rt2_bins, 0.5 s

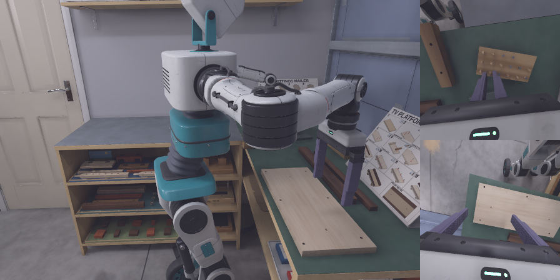R 297 -420 171, 0 0 -100, 16 99 0, 128. L 539 384 70, 0 0 -100, 23 97 0, 17. Base. Camera -174 -910 542, 25 90 -36, 96 -28 -2

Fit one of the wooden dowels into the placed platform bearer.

0 128 128 128 128 128 128 0 128 128 116 127 128 128 221 128 128 128
